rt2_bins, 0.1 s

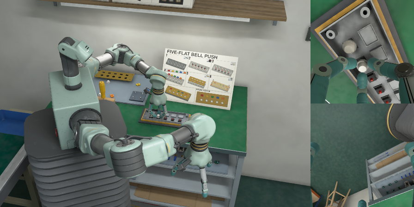R 383 -438 276, 0 0 -100, 0 100 0, 142, tips 0 -82 147, 71 41 147, -71 41 147. L 454 222 40, 0 0 -100, 49 87 0, 21, tips 0 19 146, 16 -9 146, -16 -9 146. Base. Camera -16 -1226 1254, 24 76 -60, 95 -30 0

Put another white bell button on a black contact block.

0 128 128 128 128 128 128 0 128 128 128 128 128 128 128 128 128 126 130 135 128 128 128 211 128 128 128 129 128 128 128 128 128 128 128 128
